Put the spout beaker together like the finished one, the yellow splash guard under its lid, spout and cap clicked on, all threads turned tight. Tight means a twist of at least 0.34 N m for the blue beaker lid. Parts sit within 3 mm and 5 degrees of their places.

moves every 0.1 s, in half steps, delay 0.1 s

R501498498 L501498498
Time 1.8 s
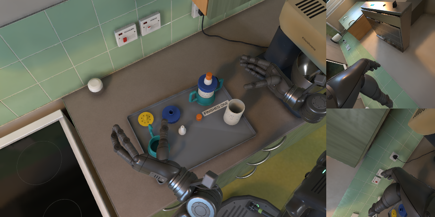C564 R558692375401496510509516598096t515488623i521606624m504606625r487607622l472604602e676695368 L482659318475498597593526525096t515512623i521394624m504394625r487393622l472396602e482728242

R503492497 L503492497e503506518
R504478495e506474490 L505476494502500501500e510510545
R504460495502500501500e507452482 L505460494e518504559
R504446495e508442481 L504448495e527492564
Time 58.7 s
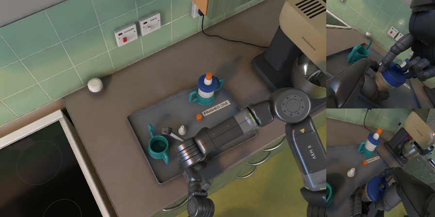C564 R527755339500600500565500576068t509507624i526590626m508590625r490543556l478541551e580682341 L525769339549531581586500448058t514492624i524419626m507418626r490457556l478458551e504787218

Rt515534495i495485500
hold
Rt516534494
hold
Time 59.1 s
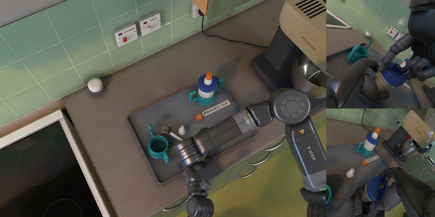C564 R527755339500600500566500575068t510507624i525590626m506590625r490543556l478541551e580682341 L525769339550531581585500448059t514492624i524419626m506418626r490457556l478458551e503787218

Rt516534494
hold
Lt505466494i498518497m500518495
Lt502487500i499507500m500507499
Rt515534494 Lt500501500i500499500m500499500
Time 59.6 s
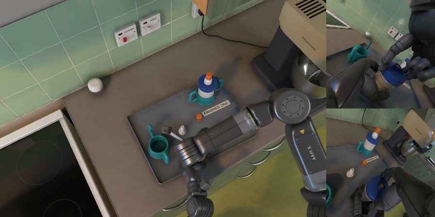C564 R527755339500600500566500575068t512508624i524591626m506590625r490543556l478541551e580682341 L525769339550531581585500448059t515492624i524419626m506418626r490457556l478458551e503787218

Lt500501500i500499500
Lt500502500i500499500m500499500
Rt502534495m501486498 Lt500503500m500499500
Rt498534495 Lt500505500i500498500m500496500r500500501l500500501
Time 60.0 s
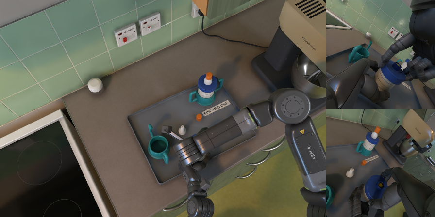C564 R527755339500600499567500575067t524507624i522591626m505587625r490543556l478541551e580682341 L525769339549531582586500449064t515493624i524414626m506415626r490457556l478458551e504787218

Lt500508499i500491499m500490499r500502504l500501504
Rt497534495 Lt500508500i500487499m500488499r500501503l500501503
Rt496534495 Lt500505500m500493499r500502506l501502505
Lt500501501i500498500m500499500r500500504l501500503
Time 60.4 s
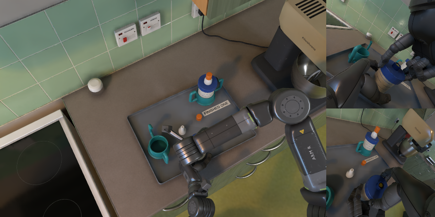C564 R527755339500600500567500574067t523507625i522591626m505587625r490543556l478541551e580682341 L525769339548531582586500450081t515501624i524406625m506405625r490459559l478459554e504787218

Rt496534495i500483500 Lt500499500i500503500r500500504l500500503
R501494496 L499496494t500502500i500500501m500498500r500500502l500500502
R501474496 L489490475t500503500i500498500m500497500r500500502
R500448497500496500500 L477480452m500497500l501500501
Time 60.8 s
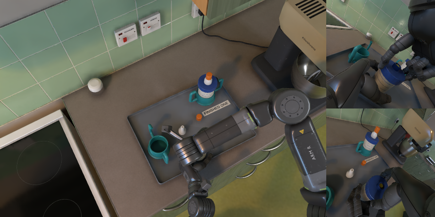C564 R527755339500600500567500574068t517507625i523591626m505588625r490543556l478541551e580682341 L525769339548531582586500450084t515503624i524403625m506404625r490459564l478460558e504787218

R500420497500486500500e524446478 L484468429495500503500r500500502l501500501
R501408496500474500500e532436472 L502462416491500505500i500499500
R501398496503466500500e539446478 L533458413488500508500r500501501l500501501
R500402497501464498500t500533495m501484498e538464485 L561462421487500510500
